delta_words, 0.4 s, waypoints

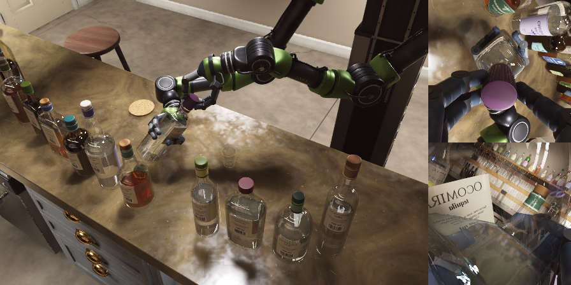R -189 806 857, -19 -15 -97, -77 -59 25, 24, tips 0 -20 141, 12 21 142, -12 22 143. L -94 703 908, -61 79 -6, -79 -60 13, 25, tips 0 23 144, 12 -20 146, -12 -19 146. Camera 959, -3 70 72, 100 4 0

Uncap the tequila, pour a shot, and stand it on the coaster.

R up 1 tipaway 0 close 14t500521493i500482495m500481495 L right 1 near 1 tipnear 14 cw 18 tipright 2 open 8t500505501i500495500m500495501
